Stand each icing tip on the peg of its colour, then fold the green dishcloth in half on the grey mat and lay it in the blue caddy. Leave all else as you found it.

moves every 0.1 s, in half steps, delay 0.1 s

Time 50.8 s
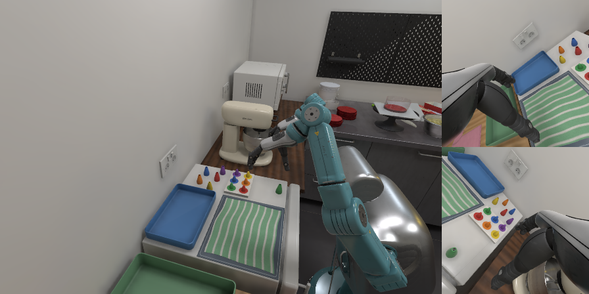C532 R577638487500600500401500515096t515488623i521606624m504606625e624639532 L543615406500600500599500485096t515512623i521394624m504394625e584620356

hold
R500496500 L500496500
R502490499e504490499 L502488499e504490500
R504480499e506482498 L504478500e507482502
R506470500501500502500e507472497 L506470500501500502500e510474503
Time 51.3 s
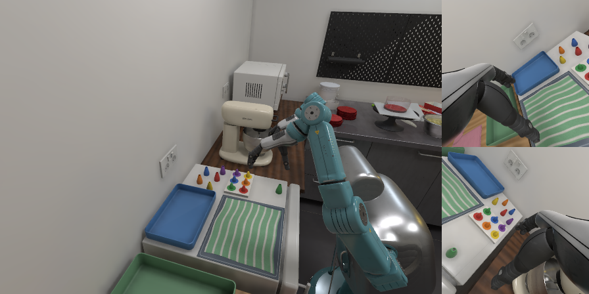C532 R578636487500600500401500515096t515488623i521606624m504606625e624636532 L543612406500600500599500486096t515512623i521394624m504394625e585617357

R504462500e509466495 L504464500e513468506
R502456499e508460493 L502456499e518462513
R502446499e505456490 L504444499e524456523
R502446499e503456490 L502446499e522456526
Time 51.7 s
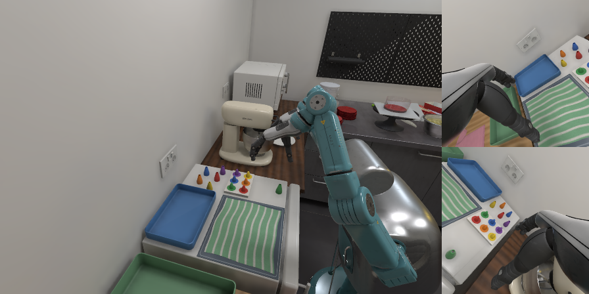C532 R579626487499600500401499515096t515488623i521606624m504606625e626628530 L544603406499600501599501485096t515512623i521394624m504394625e589610360

R500450500e505458492 L500450500e520458520
R500452500e506458493 L500452500e522456518
R502454499e508458493 L501452502e523456515
R500456500501500502500e509458495 L500454500e520456514
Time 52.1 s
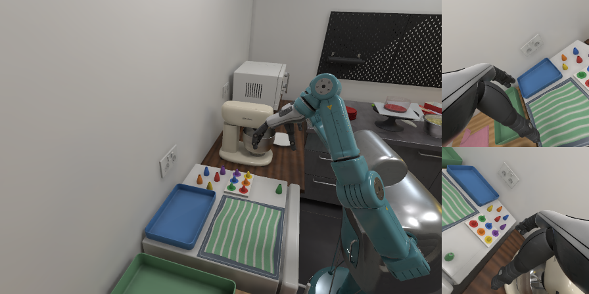C532 R579616487500600500401499515096t515488623i521606624m504606625e627619528 L545592406500600500599501485096t515512623i521394624m504394625e594600364

R500456500e509458495 L500456500e520456514
R500454500e506458493 L500454500e525454516
R500452500e505458492 L500452500e529452521
R500454500e505456492 L498452501e533450526
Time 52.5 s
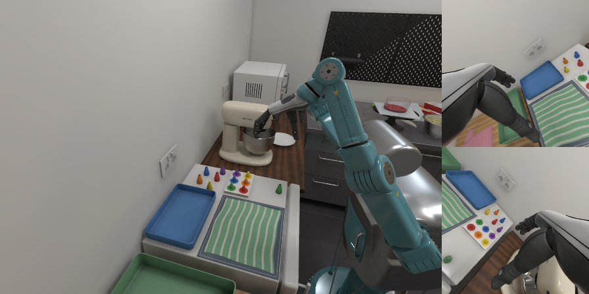C532 R579606487499600500401499515096t515488623i521606624m504606625e629610527 L545583406499600500599501486096t515512623i521394624m504394625e599590368

R500454500e507456491 L499452503e545448539
R498452501e507456491 L499450503501500502500e553446544
R498452501e507456491 L504448500e542448527
R500452500e505456490 L514438497500500504500e530448506
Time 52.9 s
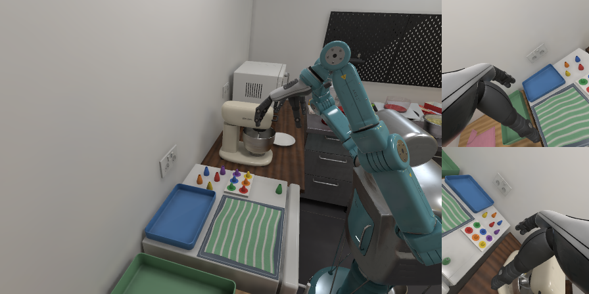C532 R579596487499600500401499515096t515488623i521606624m504606625e630601525 L545572406499600501599501485096t515512623i521394624m504394625e608579376

R499452498e505456492 L521434494e526446496
R500452500e505456492 L528428496500500504500e528444496
R498456501500500500500e505456492 L529430498500500504500e528446496
R498456501e505456492 L529430498500500504500e526446496
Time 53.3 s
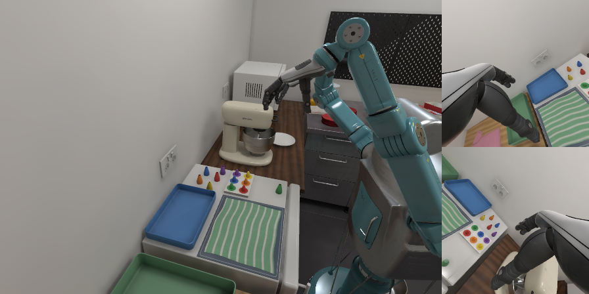C532 R579587487499600500401499515096t515488623i521606624m504606625e631594524 L550560405495600501599505485096t515512623i521394624m504394625e613570375

R497454499e505456492 L528430496499498503500e528446496
R498454501500500500500e505456492 L528430496499498503500e528446496
R498454501e505456490 L528428496500500504500e528446496
R498456501e504458492 L525432497e526446495
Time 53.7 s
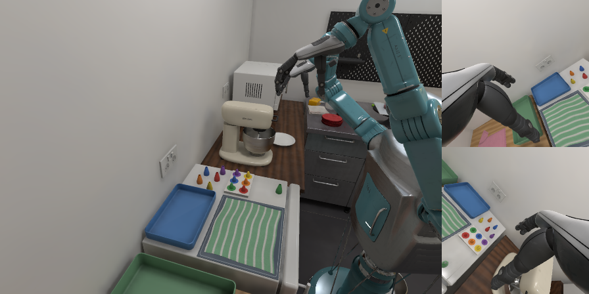C532 R578577487499600500401499515096t515488623i521606624m504606625e632582522 L556544404490600501598510486096t515512623i521394624m504394625e620556374

R497462499e504460494 L523442498501500502500e519450495
R496470501500500500500e506466498 L516454498e503458486
R496480501e504476499 L510468498500500500500e500470487
R496488501499500498500 L506482498e502484495
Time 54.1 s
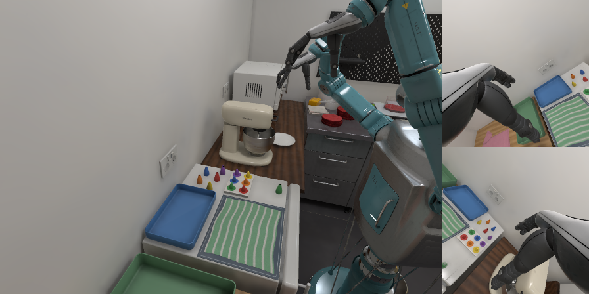C532 R578570487500600500401500515096t515488623i521606624m504606625e633575521 L560534404489599502598511485096t515512623i521394624m504394625e622547372

Le504496500
R500498500
hold
hold
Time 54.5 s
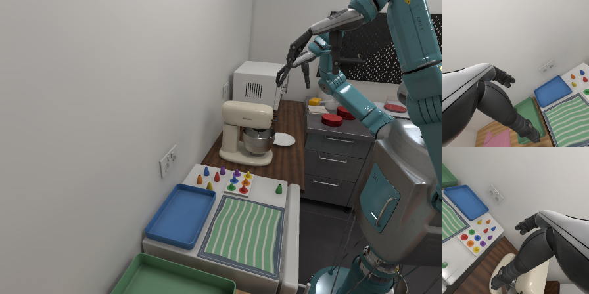C532 R577570487500600500401500515096t515488623i521606624m504606625e633575521 L560534404489599502598511486096t515512623i521394624m504394625e622546372

hold
hold
B506503508
B516510524
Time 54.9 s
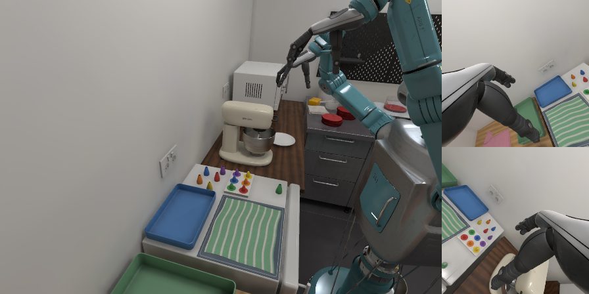C532 R577569486500600500401500514096t515488623i521606624m504606625e631575520 L560533403489599501598511486096t515512623i521394624m504394625e622546372

B529518541
B538524554
B541526560
B539525558
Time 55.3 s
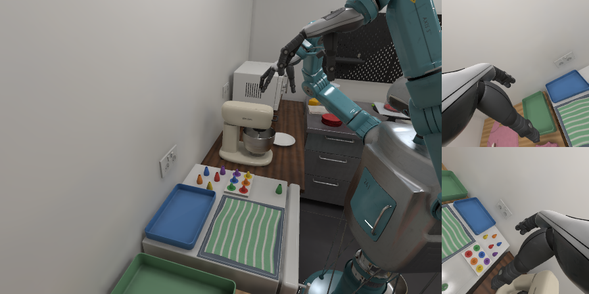C532 R549570461501600500400501499096t515488623i521606624m504606625e599575503 L545534376489599500599511501096t515512623i521394624m504394625e612546355

B533521548
B522514532
B509505514
hold
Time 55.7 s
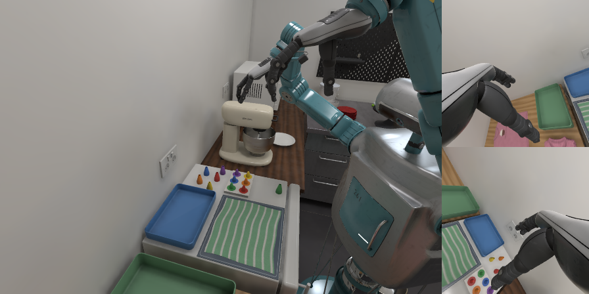C532 R533570441501600501401501488096t515488623i521606624m504606625e579575489 L538534356490599499599510511096t515512623i521394624m504394625e607546343

hold
hold
hold
hold
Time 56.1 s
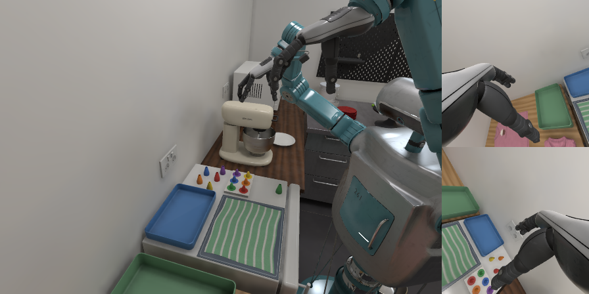C532 R534570442500600500401500489096t515488623i521606624m504606625e579575489 L539534357489599499599511511096t515512623i521394624m504394625e607546343

hold
hold
hold
hold
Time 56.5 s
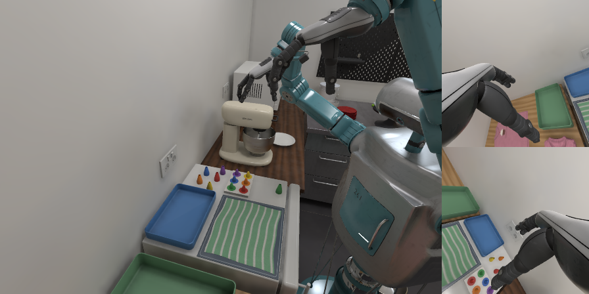C532 R534569443500600500401500489096t515488623i521606624m504606625e579575489 L539533358489599499599511511096t515512623i521394624m504394625e607546343

R505512502500496500500t500505501i500495501m500494500 L502498499502500506500e485502448
R511524507500492500500t500511501i500489501m500489500e512514526 L504520499501500502500e473510405
R513532506500490500500t500511501i500488501m500488500e517516534 L502544495499500496500e473516405
R519546510500484500500t500512500i500488500m500488500e526520548 L502558495e479520410
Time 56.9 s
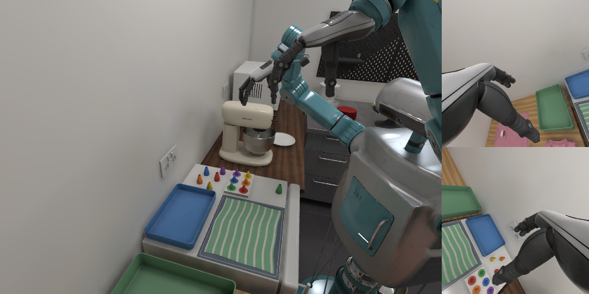C532 R536574443500600500401500484083t515497624i521595626m504597625e581577494 L540537357488599498599512511096t515512623i521394624m504394625e603548329

R528568517500476500500t500512500i500489500m500488500e537538563 L507570495e486522401
R538588522500470500500t500512500i500489500m500488500e542558572 L511590494e492528398
R543604522499464498500t500513500i500489500m500488500e549572573 L512604491500500500500e490538405
R546612525499462498500t500503500i500499500m500499500 L509610490e488546417
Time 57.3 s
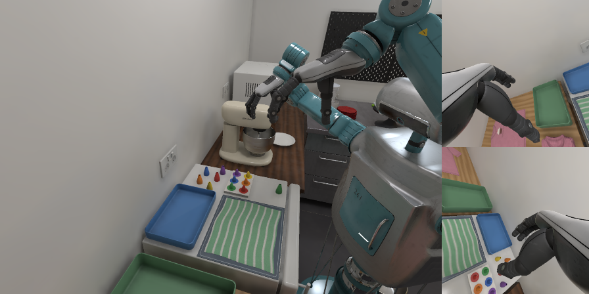C532 R543591447500600501407500464055t515511624i521582626m504582625e589588508 L541555356488599498599512512096t515512623i521394624m504394625e601554309

R547614527499460498500t501512499i500493499m500497499 L510610492
R548614527499460498500t500501500i500496500m500496500 L512610493500500500500
R548612525499460498500t500503500i500496500m500495500 L512610491501500502500
R548614525499460498500t500503500i500497500m500499500 L512610491
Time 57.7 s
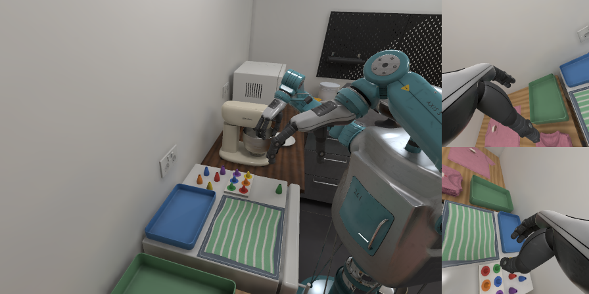C532 R553615453500600501421500439045t516517624i521576625m504578625e606601520 L543578354486599498598514512096t515512623i521394624m504394625e598564296

R548614525500460500500t501515497i500491498m500497499 L512610491e496546456
R547614527498462501500t500499500i500501500m500499500 L512610491500502500500e499542462
R547614527499462498500i500503500 L512610491
R547614527499460498500t499492501i500505501 L510610492501500502500
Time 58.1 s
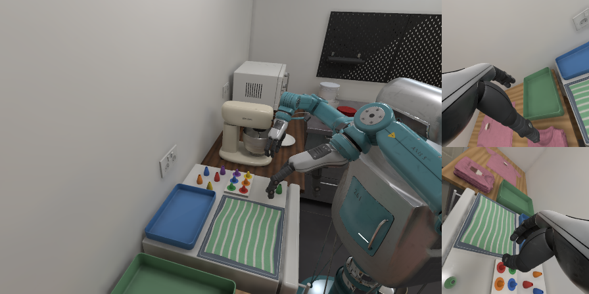C532 R562639458500600500440500420040t516521624i521575625m504576625e626605526 L546601352486599498598515511096t515512623i521394624m504394625e597574287

R548614525500460500500 L509612490
R545610524500462500500 L510610492
R541602523500464500500 L512610491500500500500
R533592520500470500500 L510610492
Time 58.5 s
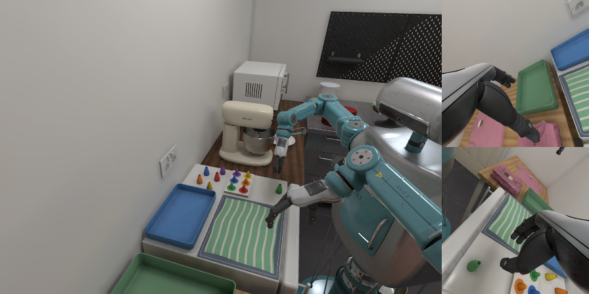C532 R572662463500600500464500407044t515518624i521576625m504576625e636605526 L548624351485599498598515512096t515512623i521394624m504394625e596585282

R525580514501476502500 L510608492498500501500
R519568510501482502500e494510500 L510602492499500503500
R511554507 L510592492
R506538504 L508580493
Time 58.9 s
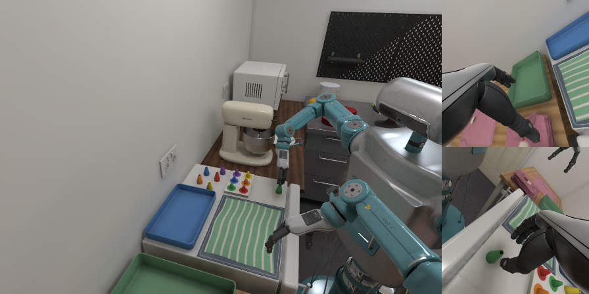C532 R576676465500600499477499403044t515518624i521576625m504576625e635606526 L550645349483599498598517511096t515512623i521394624m504394625e594597280

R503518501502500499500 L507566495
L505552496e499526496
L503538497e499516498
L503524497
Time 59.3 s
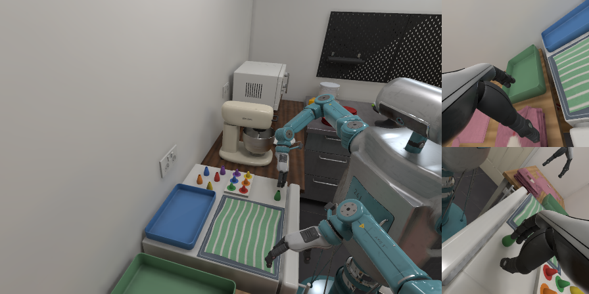C532 R576679466500600500477500403044t515518624i521576625m504576625e635606526 L551657348483599498598517511096t515512623i521394624m504394625e593603279

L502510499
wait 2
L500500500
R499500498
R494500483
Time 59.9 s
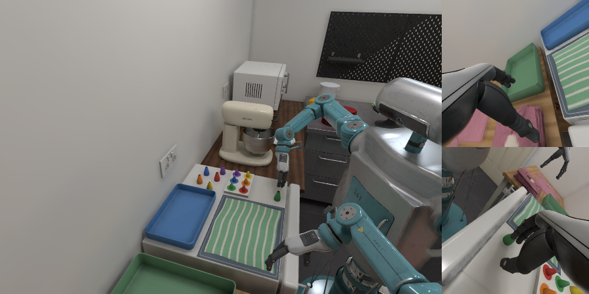C532 R576679466500600500477500403044t515518624i521576625m504576625e634606526 L551658348483599498598517511096t515512623i521394624m504394625e593604279

R488498468
R483496455
R482496451
R483498455
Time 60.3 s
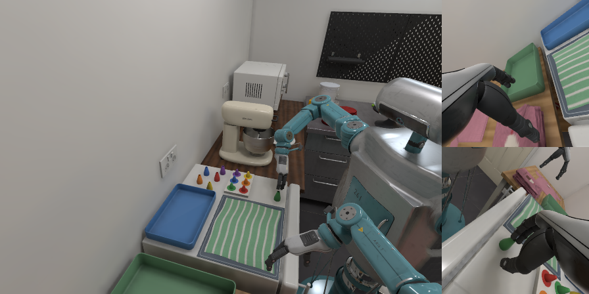C532 R574678459500600500477500403044t515518624i521576625m504576625e627608526 L551658348483599498598517511096t515512623i521394624m504394625e593604279

R487498464
R492498479498500501500
hold
hold
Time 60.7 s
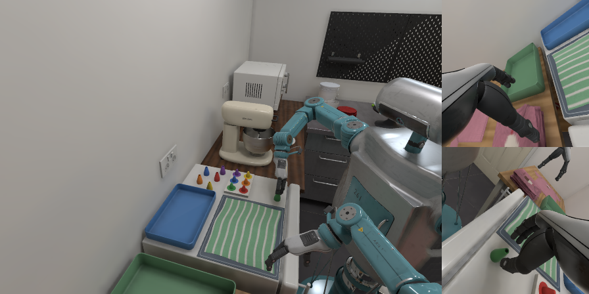C532 R571678452500600500477500403044t515518624i521576625m504576625e622610525 L551658348483599498598517511096t515512623i521394624m504394625e593604279

R500500500
hold
R500510500t500505500i500495500m500495500
R500532500
R500550500502500499500i500495500m500495500
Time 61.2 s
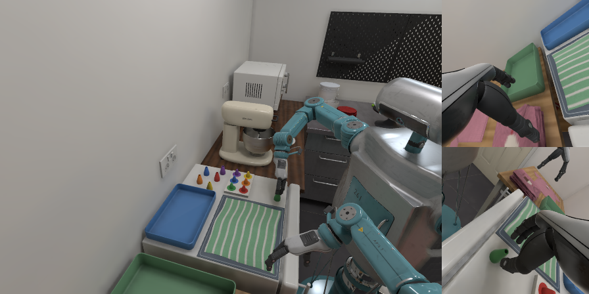C532 R571679452500600500477500403039t515520624i521574625m504574625e621610525 L551658348483599498598517511096t515512623i521394624m504394625e593604279

R500552500t500504500i500495500m500495500
R501542502i500495500m500495500
R503526501t500503500i500495500m500495500
R500514500t500503500i500495500m500495500
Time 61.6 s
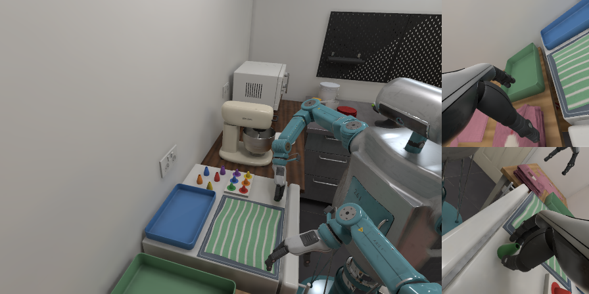C532 R571689452500600500477501403029t515524624i521568625m504568625e619613525 L551658348483599498598517511096t515512623i521394624m504394625e593604279

Rt500503500i500495500m500495500
Rt500501500i500495500m500495500
Ri500499500m500500499
Rt500506499i500497499m500500499
Rt501511498i500495498m500499499
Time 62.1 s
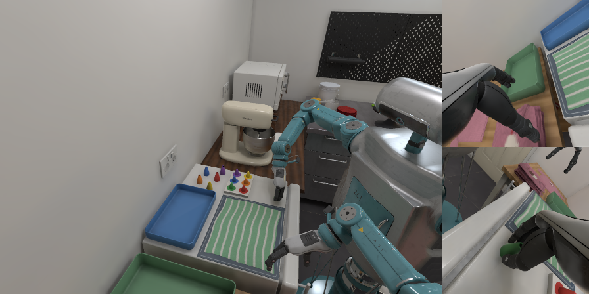C532 R571690452500600501477501403024t515525624i521563626m504564625e618613524 L551658348483599498598517511096t515512623i521394624m504394625e593604279

hold
R500498500t501511497i499493498m500496499
R500486500
R500466500
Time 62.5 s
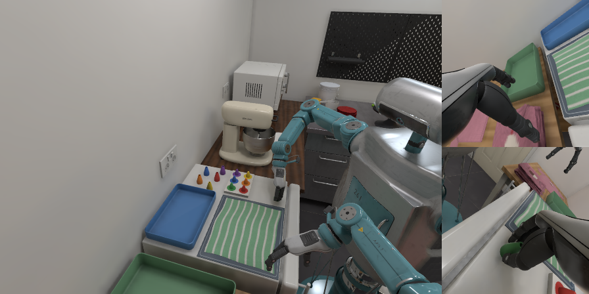C532 R571690452500600501477501403022t516527624i521563625m504564625e619612525 L551658348483599498598517511096t515512623i521394624m504394625e593604279

R500442500500510500500t500510498i500492498
R496426501500524500500
R477426507500538500500
R452438514500550500500
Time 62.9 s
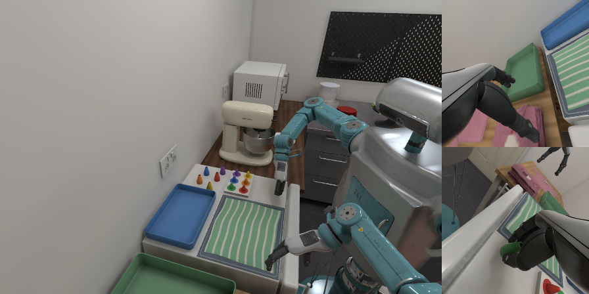C532 R571677453500600501466501406022t515527624i521563625m504563625e624609526 L551658348483599498598517511096t515512623i521394624m504394625e593604279

R429462520497556499500
R416486525498556501500
R411498525500556500500
R409500526500556500500
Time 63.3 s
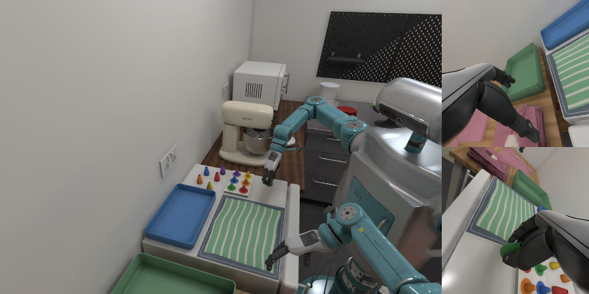C532 R556670457500600500433500426022t515527624i522563625m504563625e620610525 L551658348483599498598517511096t515512623i521394624m504394625e593604279

R409500526500556500500
R409502526501556502500
R409502526501556502500e442506481
R411502525501556502500e440508478
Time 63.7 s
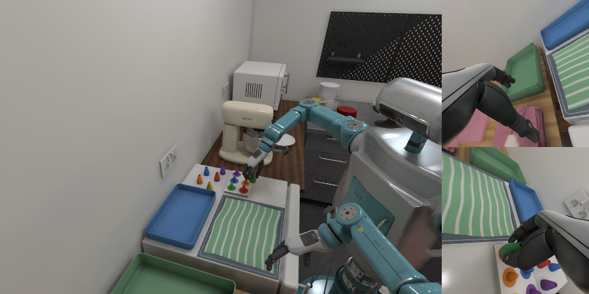C532 R539670461501600499411501454021t515527624i522563625m504563625e612612523 L551658348483599498598517511096t515512623i521394624m504394625e593604279

R419502522501550502500e444510476
R432508519500544500500
R450514515502532499500
R465522509503518501500
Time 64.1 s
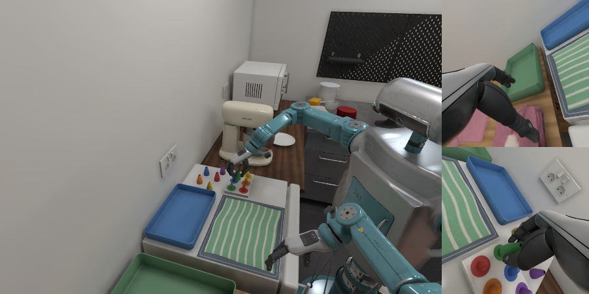C532 R521671466501600499400500491021t515527624i522563625m504563625e599614517 L551658348483599498598517511096t515512623i521394624m504394625e593604279

R482518504501508502500t502511497
hold
hold
hold
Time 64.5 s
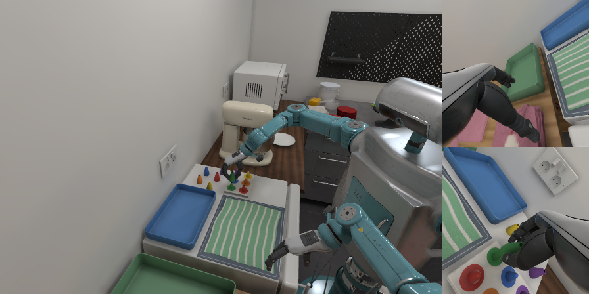C532 R518674467500600499400500497021t516527624i522563626m504563625e597615516 L551658348483599498598517511096t515512623i521394624m504394625e593604279

hold
R500518500502500499500
R499534498
R499542498
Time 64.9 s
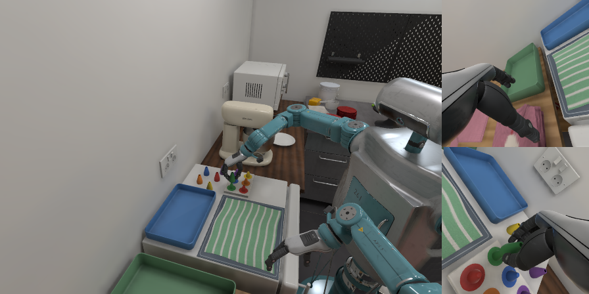C532 R518677467500600500400500497021t516527624i522563626m504563625e597616516 L551658348483599498598517511096t515512623i521394624m504394625e593604279

R500540500
R502534499
R500526500
R500516500
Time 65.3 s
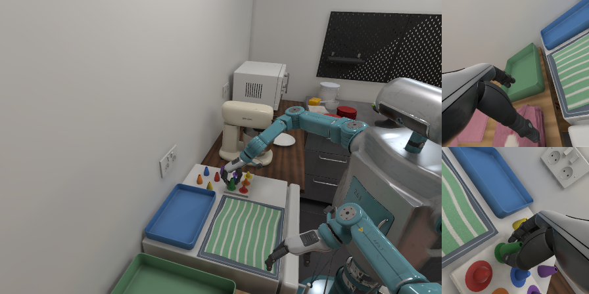C532 R518684467500600500400500497021t516527624i522563626m504563625e596619515 L551658348483599498598517511096t515512623i521394624m504394625e593604279

R500510500
R500504500
hold
hold
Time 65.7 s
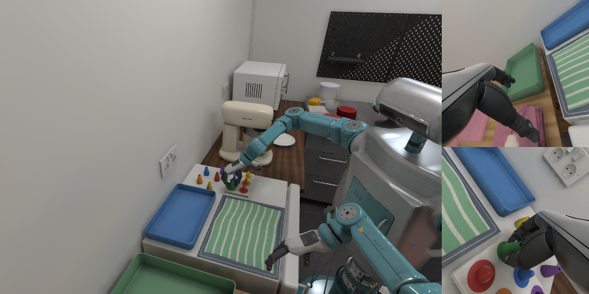C532 R518686467500600500400500497021t516527624i522563626m504563625e596619515 L551658348483599498598517511096t515512623i521394624m504394625e593604279

Rt500505499i499496499m500498500
R500496500t499500500i500499500m500499500
R500494500t500499500i500501500m500501500
R500490500t500499500i500502500m500502500
R501480502t500498500i500503500m500503500
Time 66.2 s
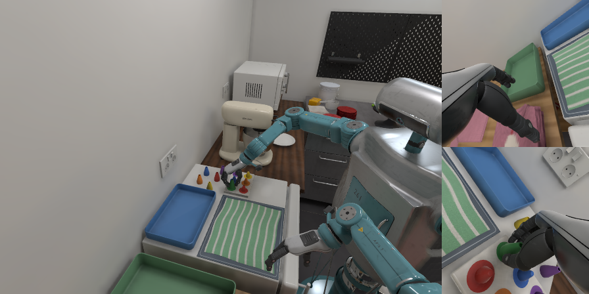C532 R518685467500600500400500497024t515525624i521564626m504564625e596619515 L551658348483599498598517511096t515512623i521394624m504394625e593604279

R498464501t500498500i500503500m500503500
R494444500t500492500i500510500m500509500
R485434499i500510500m500510500
R453446501t500495500e470482483
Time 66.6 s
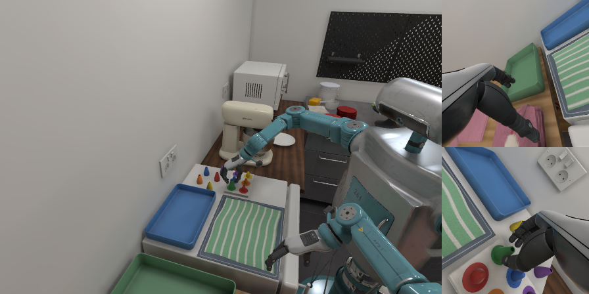C532 R517678467500600500400500497031t515522624i521569626m504569625e597617515 L551658348483599498598517511096t515512623i521394624m504394625e593604279

R422468502
R409490502
R413506501
R430520501
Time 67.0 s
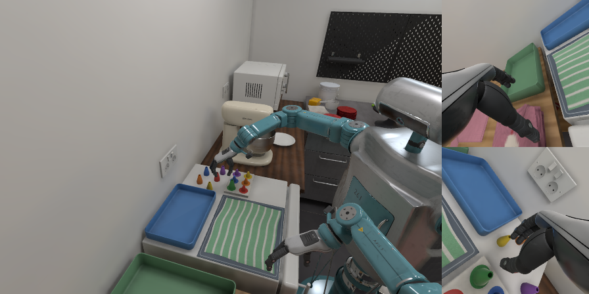C532 R502670467501600500400501497044t515517624i521576626m504576625e585616507 L551658348483599498598517511096t515512623i521394624m504394625e593604279

R445530501501500502500
R467536502
R484534502
R494522502
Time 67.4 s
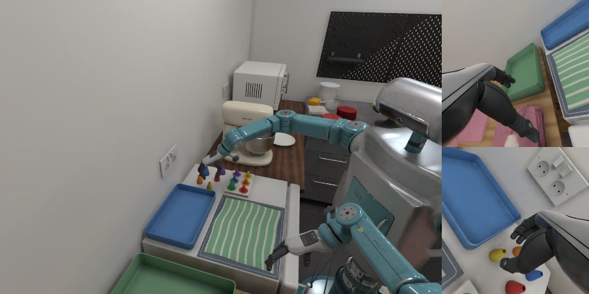C532 R492676468501600500400501497044t515517624i521576626m504576625e580619502 L551658348483599498598517511096t515512623i521394624m504394625e593604279

hold
hold
hold
R502524499t500506500i500494500m500495500
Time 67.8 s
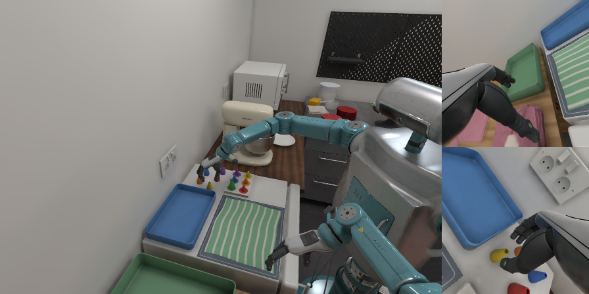C532 R491678468500600500400500497044t515517624i521576626m504576625e580620502 L551658348483599498598517511096t515512623i521394624m504394625e593604279

R502546499
R500554500i500493500m500495500
R500546500t500504500i500493500m500495500e497512493
R500532500t500504500i500493500m500495500
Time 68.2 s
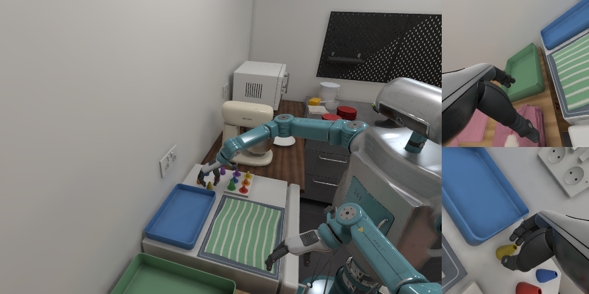C532 R491686468500600500400500497033t515523624i521570626m504571625e580623501 L551658348483599498598517511096t515512623i521394624m504394625e593604279

R499516498i500493500m500495500
R500508500t500504500i500493499m500495500
R500504500t500499500i500498499m500495500
Rm500495500
